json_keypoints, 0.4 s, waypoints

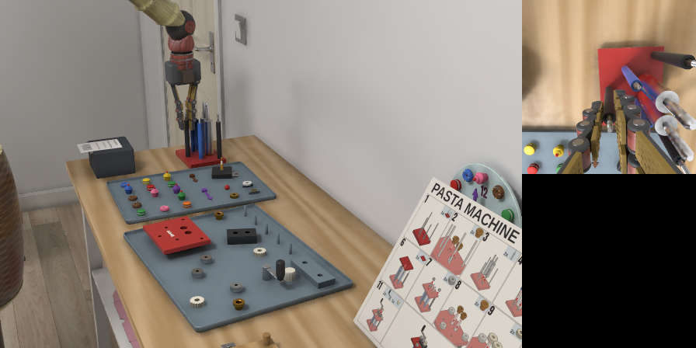R 754 172 120, 0 0 -100, 98 -18 0, 13. Base. Camera -209 -1566 745, 54 76 -37, 81 -58 -1
{"arm": {"points": [753.4, 171.4, 239.9, 738.0, 174.6, 119.8, 770.0, 168.6, 120.0]}, "base": [0.0, 0.0, 0.000]}

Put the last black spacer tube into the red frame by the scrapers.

{"arm": {"points": [753.4, 171.9, 238.1, 729.8, 176.5, 118.1, 777.7, 167.5, 118.2]}, "base": [0.1, 0.0, 0.000]}
